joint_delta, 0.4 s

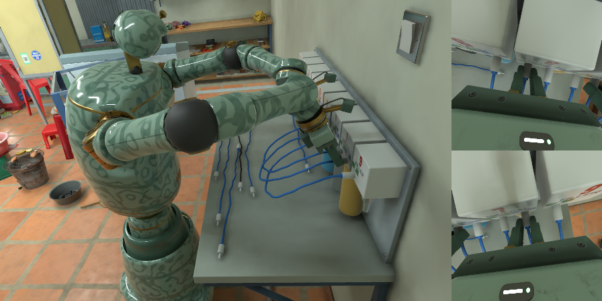R joints 129 35 -117 92 -115 73 -141, 644 -201 223, 50 -1 -86, -1 -100 1, 15. L joints 116 -4 -99 60 -127 91 -140, 649 -50 224, 49 1 -87, 0 -100 -1, 14. Torso joints 236. Base. Camera 441 -826 664, -11 84 -53, 99 6 -11

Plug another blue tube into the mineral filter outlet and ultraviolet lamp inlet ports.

R504505501510494497504486 L503510502522493492516486 B501500501
